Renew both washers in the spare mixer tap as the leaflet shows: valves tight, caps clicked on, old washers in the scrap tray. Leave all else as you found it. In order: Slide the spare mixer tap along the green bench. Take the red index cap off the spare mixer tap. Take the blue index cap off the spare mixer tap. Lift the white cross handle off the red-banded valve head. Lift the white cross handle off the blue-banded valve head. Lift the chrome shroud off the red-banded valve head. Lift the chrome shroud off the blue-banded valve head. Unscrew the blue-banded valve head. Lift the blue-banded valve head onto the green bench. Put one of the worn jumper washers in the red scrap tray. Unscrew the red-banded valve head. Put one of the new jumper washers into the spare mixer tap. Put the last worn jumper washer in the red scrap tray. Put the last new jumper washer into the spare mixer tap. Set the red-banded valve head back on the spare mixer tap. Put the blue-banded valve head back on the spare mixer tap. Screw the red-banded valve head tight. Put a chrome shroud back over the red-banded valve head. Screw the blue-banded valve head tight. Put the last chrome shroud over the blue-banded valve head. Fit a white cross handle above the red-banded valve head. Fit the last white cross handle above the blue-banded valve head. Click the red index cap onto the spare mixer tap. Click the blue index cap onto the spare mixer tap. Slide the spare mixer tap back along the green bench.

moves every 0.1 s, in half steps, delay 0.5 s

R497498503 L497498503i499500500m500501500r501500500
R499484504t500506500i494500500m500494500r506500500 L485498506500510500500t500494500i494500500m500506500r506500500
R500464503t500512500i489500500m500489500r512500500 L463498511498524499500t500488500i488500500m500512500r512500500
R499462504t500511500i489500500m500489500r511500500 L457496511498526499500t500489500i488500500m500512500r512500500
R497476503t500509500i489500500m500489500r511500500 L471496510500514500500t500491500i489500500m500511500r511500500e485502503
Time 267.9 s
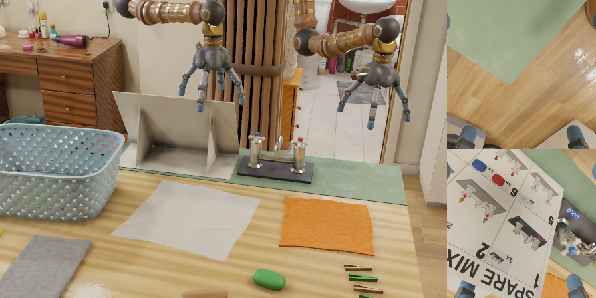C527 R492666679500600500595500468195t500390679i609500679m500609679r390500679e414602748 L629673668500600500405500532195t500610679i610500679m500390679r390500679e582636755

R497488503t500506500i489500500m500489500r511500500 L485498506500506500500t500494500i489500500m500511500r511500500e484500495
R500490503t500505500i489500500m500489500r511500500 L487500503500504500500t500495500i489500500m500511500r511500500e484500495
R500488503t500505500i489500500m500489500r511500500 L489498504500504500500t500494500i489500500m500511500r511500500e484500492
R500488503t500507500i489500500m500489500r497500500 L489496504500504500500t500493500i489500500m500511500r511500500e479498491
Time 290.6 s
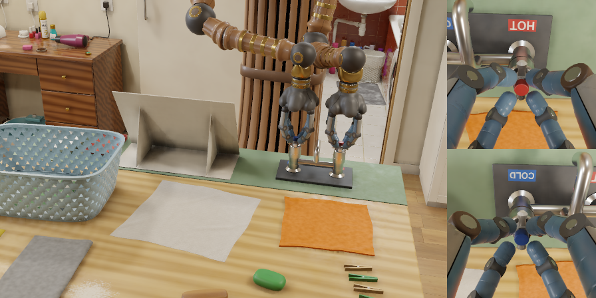C527 R564693660500600500556500417024t500479679i520500679m500522679r476500679e481610722 L601693651500600500583500556022t500520679i520500680m500478679r479500680e589639754

Rt500511494i482500491m500485491r513500492 Lt500480490i472500483m500523484r525500484
Rt500519490i473500484m499476484r522500485 L499498504t500481488i471500481m500524484r525500483
Rt500519489i473500483m499475483r524500485 Lt500480487i469501479m500526482r528500481
Ri474500484 Lt500482489i472501482m500524484r525500484
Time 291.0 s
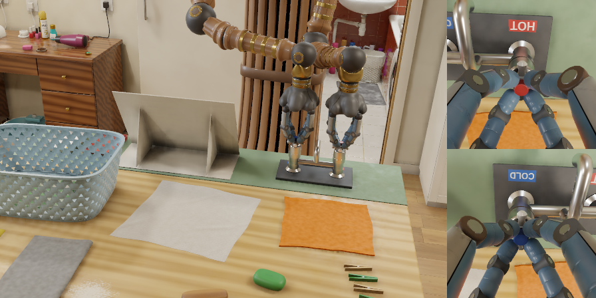C527 R564693660500600500558500418014t500483680i516500680m500517680r481500679e481609721 L601693651500600500582500557015t500518679i517500681m500483680r483500680e588639754

R497494503m500475484 L497494503t500484491i474501484m500522486r523500486
R497490503 L497490503
R499488502t500518489i473500483m500474482r524500484 L499488504t500482489i473501482m500524484r525501484
R497488503t500521487i470500480m500471479r528500481 L499488504t500480487i469501479m501526482r528500481
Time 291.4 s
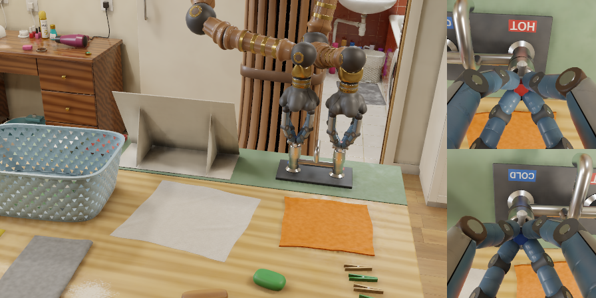C527 R564693660500600500558500418011t500484679i515500679m500515679r484500678e481609721 L601693651500600500582500557011t500515679i516499679m500485678r485500678e588639754

R497492503t500517490i475499485m500475484r523500486 L499492504t500483490i474502483m501522486r523500485
L500494503
Ri475499484
R500498503
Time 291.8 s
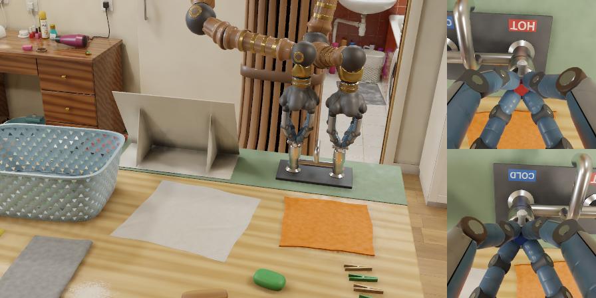C527 R564692659500600500558500418011t500485679i514500679m500515679r484500678e481609721 L601692651500600500582500557011t500515679i516499679m500485678r485500678e588639754

hold
hold
R497482503 L499484504
R493468505 L503470503
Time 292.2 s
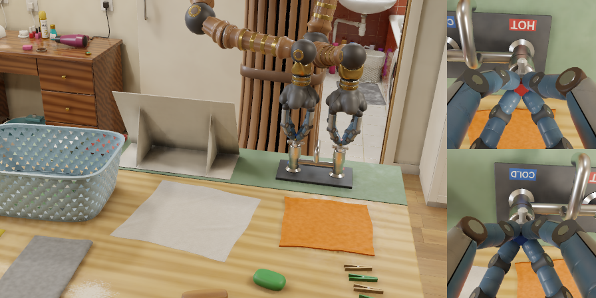C527 R564691659500600500558500418011t500485679i514500679m500515679r484500678e481609721 L601691651500600500582500557011t500515679i516500679m500485678r485500678e589639753

R475470518e469498506 L524474499
R452484533 L549488494
R437510542500502500500t500519488i473499482m501474482r524500484 L566514489500502500500r523501486
R432536548t500521487i470499480m501471480r527500482 L570538490
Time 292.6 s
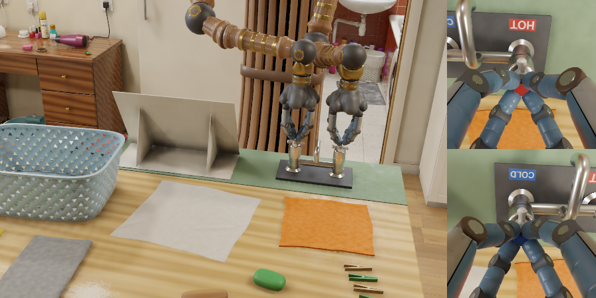C527 R564690660500600500558500418011t500485679i514500679m500515679r484500678e481609721 L601690651500600500582500557011t500515679i516500679m500485678r485500678e589639753

R436556546502502501500t500523485i467499477m500468477r530500479e456530557 L562558491500502500500t500482489i472502482m501523485r524501484
R446570538502504501500t500524484i466500475m500466475r532500477e469524550 L552570491497504500500t500480487i469502479m501526482r527501481
R457582530e486524543 L539578493t500477485i466502476m501529479r530501479
R467588522r531500478e498522534 L527582496498502499500t500476484i465502474m501531478r531501477
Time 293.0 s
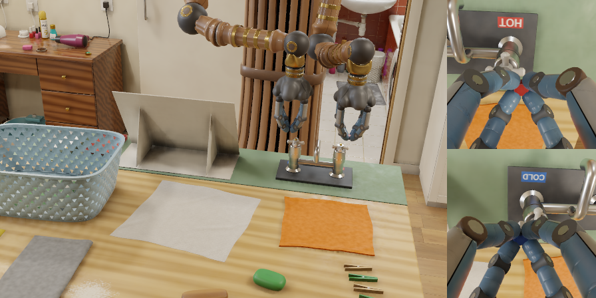C527 R557686664501600499557499418011t500485679i514500679m500515679r484500678e474610724 L608686649500600500582500557011t500515679i516500679m500485678r485500678e594640751

R479584516500502500500e508518522 L517580498498502499500r531501478
R490576510499504502500e515512513 L510574500
R495562506 L502560501
R497548503 L500544503e527500499
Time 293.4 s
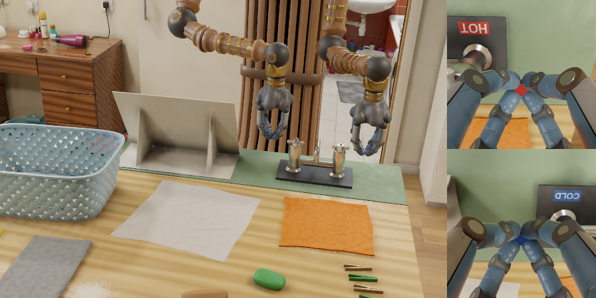C527 R544699672501600500556500417010t500485679i514500679m500515679r484500678e464617737 L622701647500600500583500555010t500515679i516500679m500485678r485500678e604641749

R497530503 L497526503e517500498
R497514503 L497512503e511500499
R497504503t500521487i469499479m500469478r528500481 Lt500479486i468502477m501527481r528501481e508500499
Rt500517490i476499484m500475484r522500486 Lt500483490i474502484m501521487r522501487
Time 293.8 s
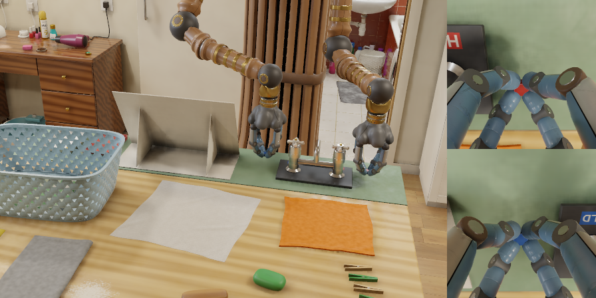C527 R540718675500600500554500416010t500485679i514500679m500515679r484500678e465621743 L625718646500600501584499555010t500515678i515500679m500485678r486500678e610641749

Rt500519488i473498482m500472481r526500483 L499500504500502500500
Rt500522487i470498479m500469478r529500481 Lr522501486
Rt500524485i467498476m500466475r532500478 Lt501480488i471502481m501524484r526501483
Rt500518489i474499483m500474482r525500484 Lt500484491i477501486m501520488r521501487
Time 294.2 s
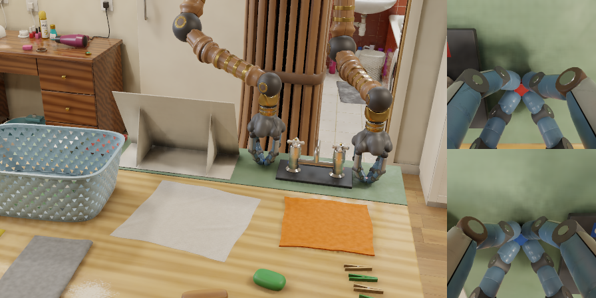C527 R540724675500600500554500416010t500485679i514500679m500515679r484500678e467622743 L625724646500600500584500554010t500515678i515500679m500485678r485500678e614641749

Rt500506496i491500495m500490495r509500495 Lt500495497i492501496m500507496r508500496
R499500502500498500500t500499500i501500500m500501500r499500500 L499500504500498500500t500501500i501500500m500499500r499500500
Rt500499500i501500500m500501500r499500500 Lt500501500i501500500m500499500r499500500
R500500503500498500500t500499500i502500500m500502500r499500500 L498500506500498500500t500502500i502500500m500498500r498500500
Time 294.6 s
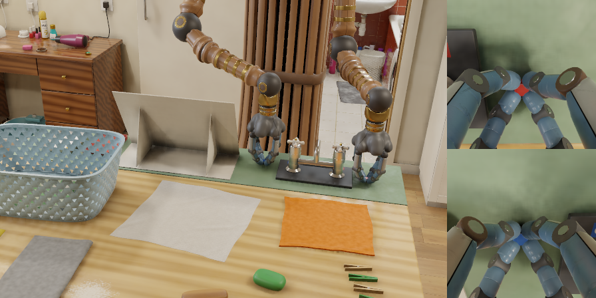C527 R540724675500600500554500416010t500485679i514500679m500515679r484500678e467622743 L625724646500600500584500554011t500515679i515500679m500485678r485501679e615641749

Rt500498500i502500500m500502500r498500500 Lt500502500i502500500r498500500
R500498503500498500500t500494499i507500499m500506499r495500499 L499498504500498500500t500506500i507500500m500495500r494500500
R500492503t500487499i515500499m500513499r488501499 L499492504t500513500i514500500m500489500r487500500
R500480503t500484500i519500500m500517500r484501500 L499480504t500518499i518500499m500484500r482500499
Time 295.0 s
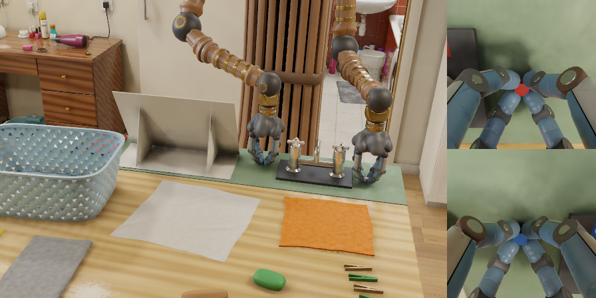C527 R540723675500600500555500416013t500483679i515500679m500516679r482499679e467622743 L625723646500600500584500555014t500517679i516500679m500483679r483500679e616641749

R499462502 L498462506t500513500i513500500r486500500
R499444502i508500501r493500501 L498448506t500506500r492499500
R504426498e483486486 L492430506m500496501e470500502
R509414495e485480477 L488418508e477500502
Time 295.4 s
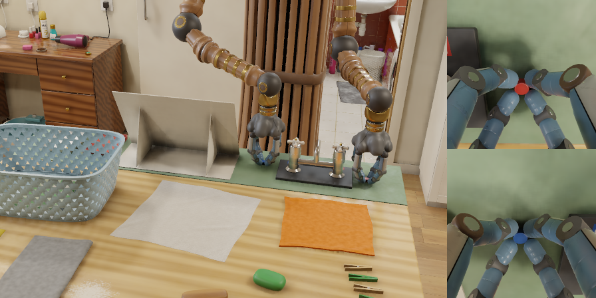C527 R540723675500600500556500417021t500479679i519500678m500520679r479499678e467622743 L625723646500600500583500556021t500521679i520500679m500480678r480501679e616641749

R521408487500502500500e497476466 L477412512500502500500e490500502
R535408479e511474455 L467410515e497500503
R549416468e530470442 L450418516e492500504
R563432461e546468434 L438430519e485500503
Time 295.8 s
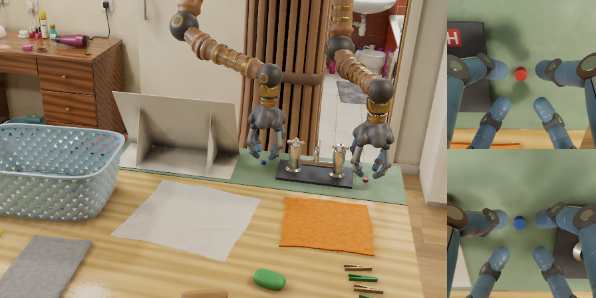C527 R541714675500600500556500417050t500465679i535500679m500535679r465500679e465622743 L625714646500600500583500556050t500536679i535500679m500466678r465500678e612641749

R568454458500502500500e555468436 L431452521501502498500e469498506
R564476460e558470444 L428472521e461496510
R551498469 L441494519
R536510478 L459508515
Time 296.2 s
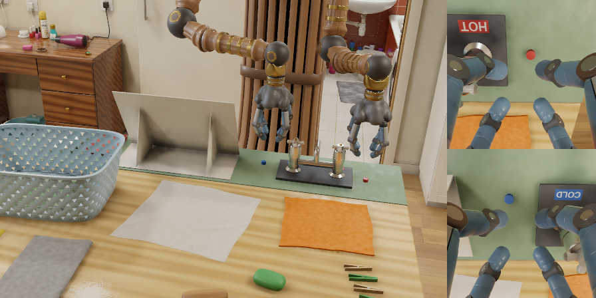C527 R546694671500600499555499416051t500465679i535500679m500535679r465500679e463617737 L619695647500600499583501555051t500536679i535500679m500465679r464500678e605641750

R518510491 L476508511
R504502498
hold
hold
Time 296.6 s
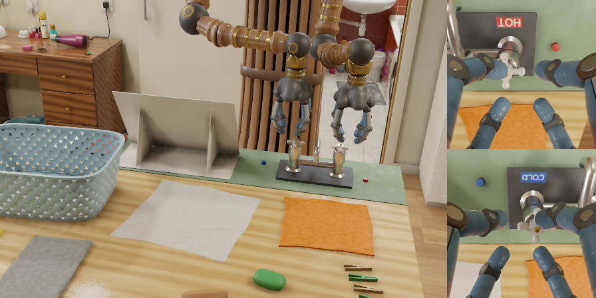C527 R561686662499600500554501416051t500465679i535500679m500535679r465500679e475610724 L605686650500600499584500554051t500536679i535500679m500465679r464500678e597640752

R497512503t500503500i497500500m500497500r503500500 L499510504t500497500i498500500m500503500r502500500
R499524502t500505500i495500500m500495500r505500500 L497524503499502502500t500495500i495500500m500505500r504500500
R499530502t500505500i495500500m500495500 L497530503t500495500m500506500
R497528503t500505500i495500500m500495500r505500500 L500528503500500500500t500495500i495500500m500506500r504500500
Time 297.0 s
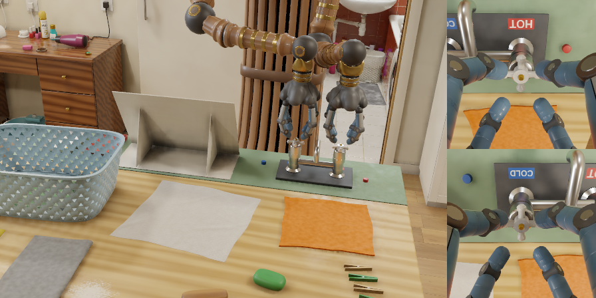C527 R564688659500600500554500416051t500465679i535500679m500535679r465500679e480609721 L601688651500600500584500554051t500536679i535500679m500465679r464500678e592639753

R499520504t500505500i495500500m500494500r505500500 L499520504t500495500i495500500m500506499r504500500
R500510503t500505500i495500500m500494500r505500500 L499510504t500495500i495500500m500506499r504500500
Rt500505500i494500500m500494500r505500500 Lt500495500i495500500m500505500r504500500
R497500503t500505500i494500500m500494500r505500500 Lt500495500i495500500m500504500r504500500
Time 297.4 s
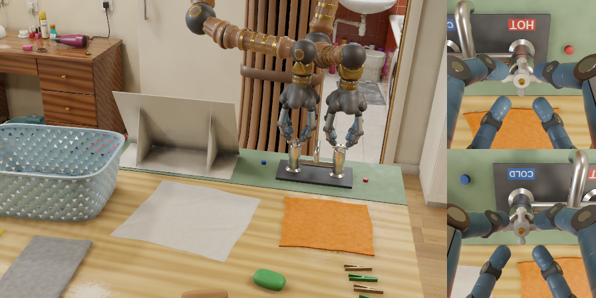C527 R564691659500600500554500416044t500468679i532500679m500532679r468500679e481609721 L601691651500600500584501554044t500532679i533500679m500468679r466500679e591639754

R497498503500498500500t500505500i494500500m500494500r505500500 L497498503500498500500t500495500i495500500m500504500r504500500
Rt500505500i494500500m500494500r506500500 Lt500495500i495500500m500505500r504500500
Rt500506500i494500500m500494500r506500500 L500498503498498499500t500495500i495500500m500505500r505500500
Rt500506500i494500500m500493500r506500500 Lt500495500i495500500m500505500r505500500
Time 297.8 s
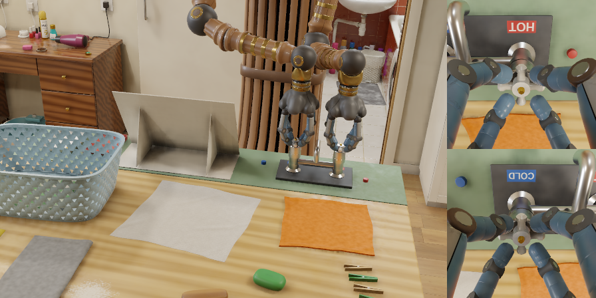C527 R564696659500600500554500416032t500474679i527500679m500526679r473500679e482611722 L601696651500600500584500554032t500526679i527500679m500475678r471500679e590639754

Rt500500499i499500499m500499499r506500499 L499498504500500500500t500500499i494500500m501500500r505500500
R499500502t500506496i492500495m501491495r507500496 Lt500500499i499500499r505500500
Rt500513492i482500489m501481488r516500490 Lr505500500
R500494503t500518490i475500484m500475484r522500485 L499494502t500496499i493500497m500506497r504500498
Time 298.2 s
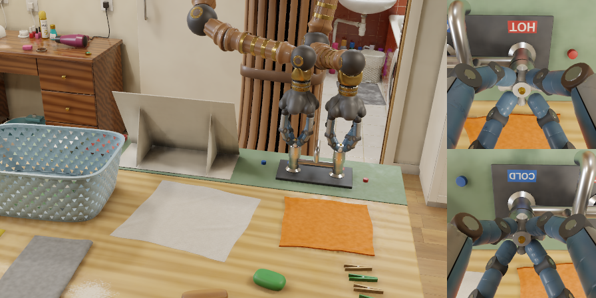C527 R564695659500600500555500416020t500480679i520500680m500520680r479500679e482611722 L601696651500600500584500555021t500520679i522500679m500480679r475500679e589639754

R500484503t500514492i479500488m500479488r518500489 L499486504t500490495i483500492m500516492r512500493
R499470502i480500489 L499470504t500486493i477500488m499521489r517500489
R496460502t500514492i479500488m501479488r519500489e489486488 L499460502
R488470498500496500500t500516491i476500486m501476486r521500487 L507470495m500518490
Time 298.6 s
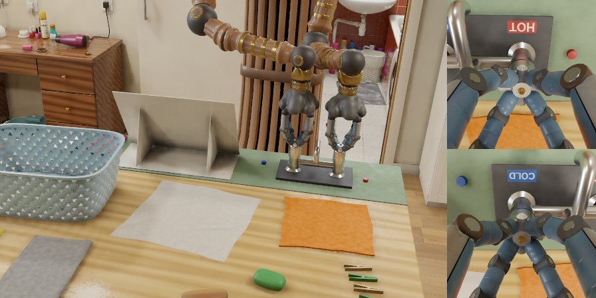C527 R564695659500600500555500416018t500481679i519500679m500519680r482500679e482610722 L601695651500600500584500555021t500520679i519500680m500480680r480500679e589639754

R479486494500494500500t500513493i480500489m501480489r517500490 L517488488t500486492i477500487m500520488r519500488e551508479
R475494490501494498500 L520496488t500488493i480500489m500518490r517501490e553508479
R475494490501492498500 L520496488t500487493i479500488m500519489r518501490e529502480
R469502487500492500500 L524504486t500488493i480500488m500518490r516501490e491496480
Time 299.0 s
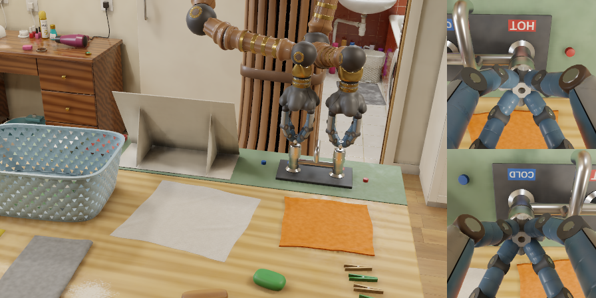C527 R564691659500600500555500416016t500482679i518500679m499518679r482500678e482610722 L601691651500600500584500555016t500518679i518500679m500482679r482500678e589639754

R460516485499490502500 L528516482e459492474
R459526484500488500500 L527524476t500487492i478500487m500519489r518501489e441488467
R456532482500488500500t500514492i479500488m501478487r519500489 L530530473t500485491i476500485m500521487r520501488e444484462
R448544478500486500500t500516491i476500486m501476485r521500487 L539544468498502499500t500484490i474500483m500524485r523501486e461484456
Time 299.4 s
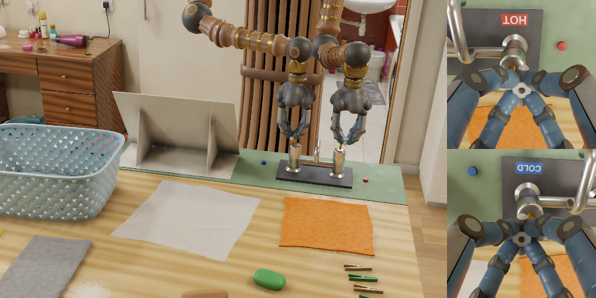C527 R560688657501600500559500419016t500482679i518500679m500518679r482500678e478608721 L604688648500600500584500555016t500518678i517500679m500482679r482500678e598640751

R444558477500482500500t500518490i474500484m501473484r523500486 L545558464t500483490i473500483m500525485r524501486e478486451
R445568476500480500500t500518489i473500483m501472482r525500484 L545568464r524501485e487488453
R450570479499480502500 L538572469e493488455
R462570487497482500500 L528570479e499490466
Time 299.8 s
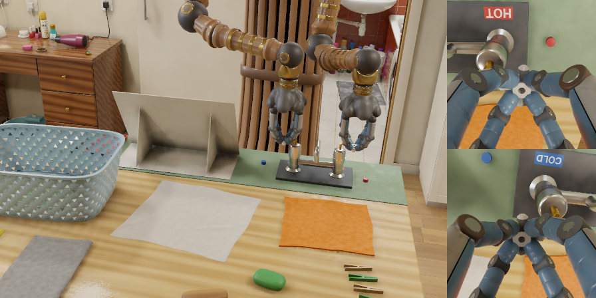C527 R552693653500600500565500424016t500482679i518500679m500518679r482500678e474608721 L611693643499600501584500555016t500518678i517500679m500482679r482500678e592639745

R475566493498484499500 L516564487e502494476
R488556498498490499500 L508554496e501498486
R496542502497496500500 L500542500e501498493
R499526504 L497526503e499498494
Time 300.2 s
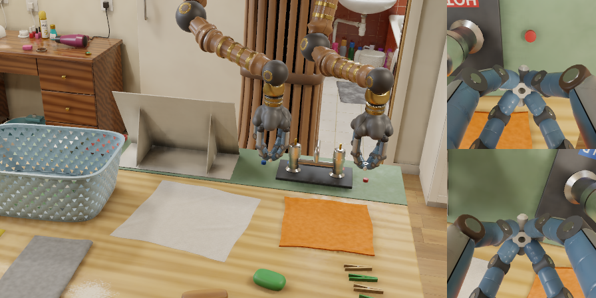C527 R540706647500600501575501434015t500483679i518500679m499518679r483500678e472607721 L620707635499600501584500554015t500518678i517500679m500483678r482500678e586636734

R499512502 L497512503
Rt500515492i476499486m502476486r521501488 Lt500486492i477499486m501521488r520501488
R499500502500500500500t500514493i479499488m502479488r518501490 L497500503t500488494i480499489m501517491r516501491
Rt500513493i480499489m502480488r517500490
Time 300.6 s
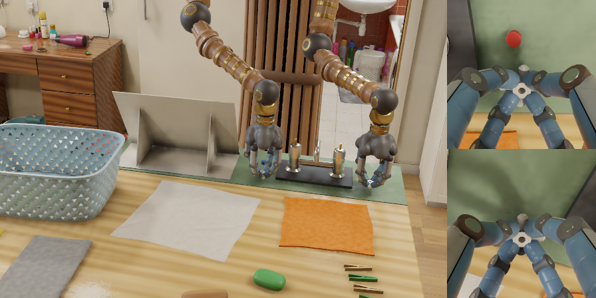C527 R536721645500600501581500442015t500483678i518500679m499518679r483500678e476608721 L624720632499600501584500554015t500518678i517500679m500483678r482500678e587634728

Rt500515492i478500487m502477487r520500489 Lt500487493i479499488m500519489r518501490
Rt500511494i483500491m501483491r515500492 Lt500490494i484500491m500514492r514501492
Rt500503499i495500498m500495498r504500498 L497500503500502500500t500497499i495500498m500504498r504500498
R499500502500502500500t500499500i501500500m500501500r499500500 Lt500501500i501500500m500499500r499500500
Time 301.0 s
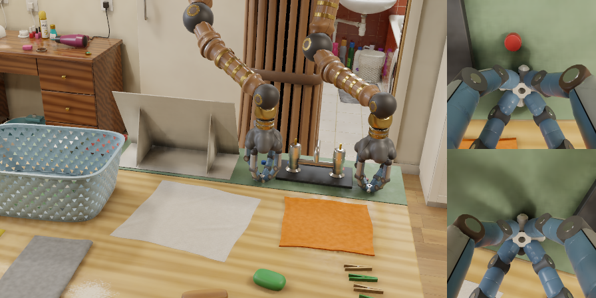C527 R536723645500600500582500442015t500483679i518500679m500518679r483500678e479609721 L624723632500600500584500554016t500518678i517500679m500482679r482500678e587634728

Rt500499500i501500500m500501500r499500500 L499500502500502500500t500501500i501500500m500499500r499500500
R500500503500502500500t500498499i502500499m500502499r498500499 L499502502500502500500t500502500i502500500m500498500r499500500
R499500504t500498499i502500499m500502499r498500499 L497500503500502500500t500502500i502500500m500498500r498500500
R499498504498502499500t500494500i506500500m500507500r493500500 L497498503t500507500i508500500m500493500r493500500
R499488502t500489500i511500500m500512500r488500501 L499488504t500514500i515500499m500488500r487500500
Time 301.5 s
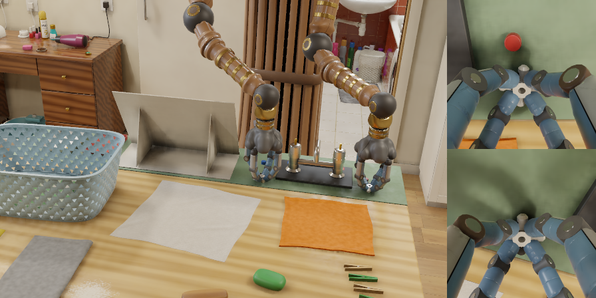C527 R536723645500600500582500442016t500482679i518500679m500518679r482500679e479609721 L624723632500600500584500554017t500518679i517500679m500482679r481500678e587634728

R499474502t500485500i515500500m500515500r484500501 L499474504t500516500i518500499m500484500r483500500
R499456504500504500500t500483500i517500500m500517500r482500501 L499458504t500517500i518500500m500482500r481500501
R503440505500508500500t500486500i515500500m500514500r486500500 L496442505i513500500m500486500
R511422509500512500500 L494424508r493500500e487498503
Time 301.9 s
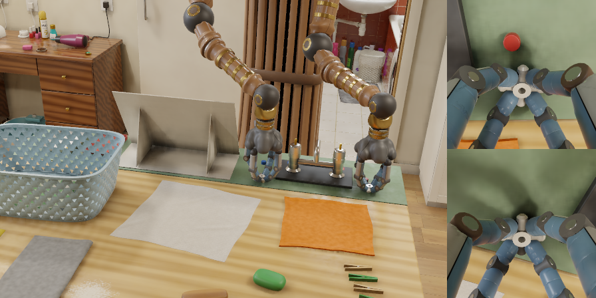C527 R536723645500600501581500441021t500480679i521500679m500521679r480500678e479609721 L624723632500600500585500552021t500521679i520500680m500480679r479500678e587634728

R520410514502516501500e478484492 L487410513e485498506
R535406521502520501500e489484488 L477404522t500501500e487500513
R552410527502520501500r499500500e502490488 L465408533e498504524
R567420535500520500500e517494488 L450420545502498501500e536516545
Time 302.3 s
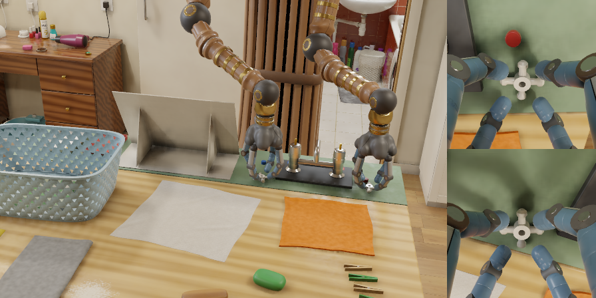C527 R536718645501600500580499439051t500464679i535500679m500535679r465500679e475609722 L624718632500600500585500552053t500538679i537500678m500465679r463500678e587635730

R576434539501520498500e529496487 L440438554e578524556
R576454539503520500500 L437462557e599522553
R570476537502516501500 L440486557
R554504529502512501500 L452506546503498503500
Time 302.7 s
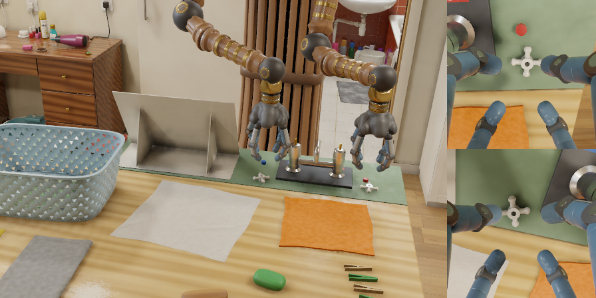C527 R541700648500600499572499430068t500456679i544500679m500544679r456500679e470607722 L621700634500600499585500552068t500544679i544500679m500456679r456500678e586635734

R533522519501510498500 L466516532
R512518510 L479512519
L490504510
R497498503
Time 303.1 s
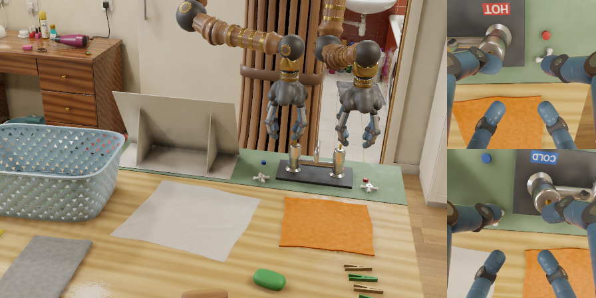C527 R556685655500600499560499420069t500456679i545500679m500544679r456500679e474607720 L609686644501600499585500553069t500544679i544500679m500456679r456500678e603640747

hold
hold
hold
L500500503
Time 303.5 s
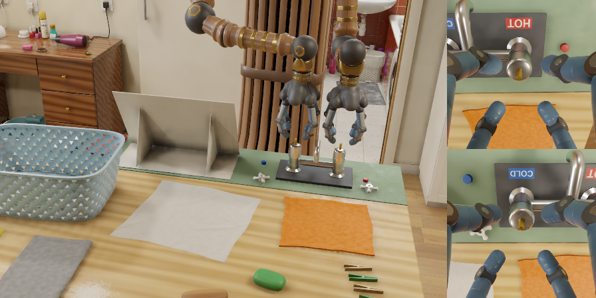C527 R564688659500600500554500416069t500456679i545500679m500544679r456500679e480609721 L601688651501600500584499554069t500544679i544500679m500456679r456500678e618641752

L500500503
hold
hold
R499512502t500505500i495500500m500495500r505500500 L499510504t500495500i496500500m500505500r504500500
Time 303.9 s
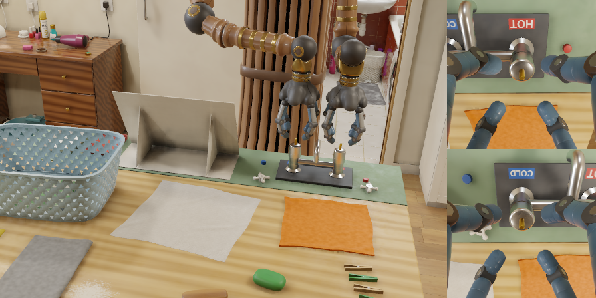C527 R564688659500600500554500416069t500456679i545500679m500544679r456500679e480609721 L601688651500600500584500554069t500544679i544500679m500456679r456500678e618641752

R500526503 L499524504
R500538503t500505500m500495500r505500500 L500538503t500495500i496500500
R499544502t500505500i495500500m500495500r505500500 L500544503t500495500i496500500m500505500r504500500
R497542503t500505500i495500500m500495500r505500500 L499542502t500495500i496500500m500505500r504500500
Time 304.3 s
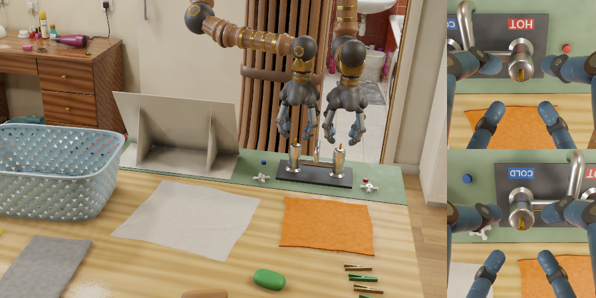C527 R564688659500600500554500416069t500456679i545500679m500544679r456500679e480609721 L601688651500600500584500554069t500544679i544500679m500456679r456500678e618641752

R497532503t500505500i495500500m500495500r505500500 L497532503t500495500i496500500m500505500r504500500
R497520503t500505500i495500500m500495500r505500500 L499520504t500495500i496500500m500505500r504500500
R499510504t500505500i495500500m500495500r505500500 L499510504t500495500i496500500m500505500r504500500
Rt500505500i495500500m500495500r505500500 Lt500495500i496500500m500505500r504500500
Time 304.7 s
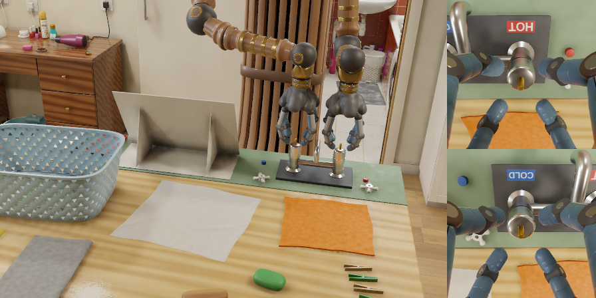C527 R564694659500600501554500416059t500461679i540500679m500539679r461500679e482610722 L601695651500600500584500554059t500539679i541500679m500461679r460500678e620641752

Rt500505500i495500500m500495500r505500500 Lt500495500i496500500m500505500r504500500
R499498502t500505500i495500500m500495500r505500500 L500498503500498500500t500495500i496500500m500505500r504500500
Rt500505500i495500500m500495500r505500500 Lt500495500i495500500m500505500r504500500
Rt500499500i495500500m500500499r501500500 L499498502t500500499i495500500m500500499r504500500
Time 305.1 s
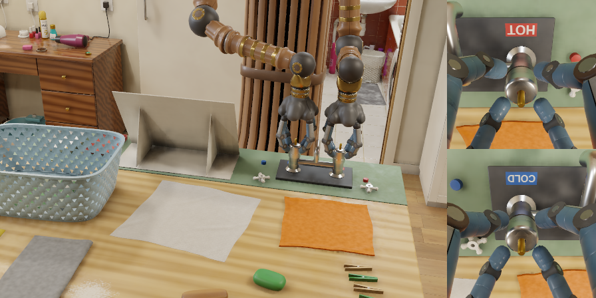C527 R564701659500600500554500416046t500467679i534500679m500533679r466500679e484612723 L601701651500600500584500554046t500533679i536500679m500466679r464500679e622641753

Rt500505498i494500497m500493497r507500497 Lt500501499i495500500m500500499r504500500
Rt500512493i485500491m500483491r516500491 Li495500500r505500500
R499494502t500518490i476500486m500474486r525500486e499492492 L500492503t500495498i496500498m500507498r504500498
R499484502t500519490i475500486m500473485r526500485 L499484504t500488495i486500492m500517493r514500493
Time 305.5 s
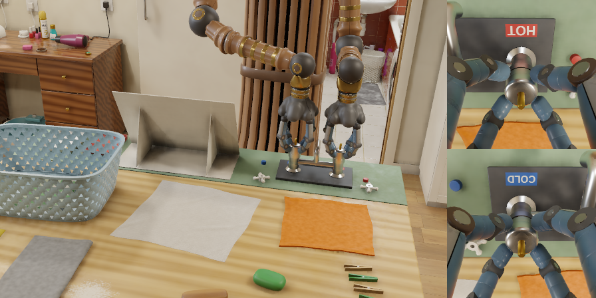C527 R564701659500600500554500416037t500472679i529500679m500529680r471500679e484612723 L601701651500600500584500555037t500527679i531500679m500471679r469500679e622641753

R499468502t500518491 L499470504t500482492i476500486m500525487r523500487
R499452502r525500486 L500454503t500482491i475499485m500527485r525500486
R497434503t500517491 L502436504i476499486
R489430504 L508432506
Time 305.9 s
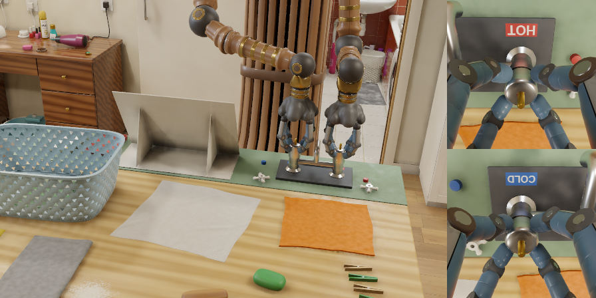C527 R564701659500600500554500416034t500474679i527500678m500528679r473500679e484612723 L601701651500600500584500555039t500528679i528500680m500470679r472500679e622641753

R457468509e462496505 L537472512i476499487e522498502
R427514513e448510525 L567520519e566494518
R420548515e453520539 L579550521e574492527
R429564514e466522539 L573564521499500502500e562490528
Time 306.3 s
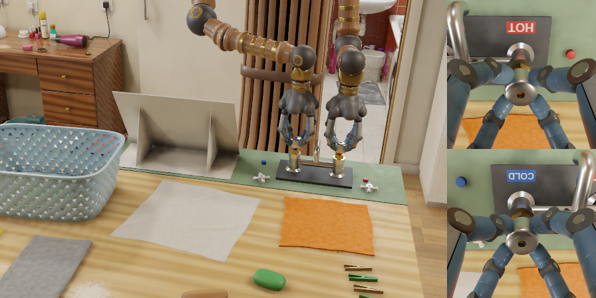C527 R564693659501600500554500416033t500474678i527500678m500527678r473500678e482610722 L601694651500600500584500555033t500525678i527501678m500472678r473499678e621641753

R441574512e481520533 L563572518e549490525
R451582509e493518528 L554576516500502500500
R465582508e505516519 L541576513
R479576506e512512510 L528572510i477498487r524501487
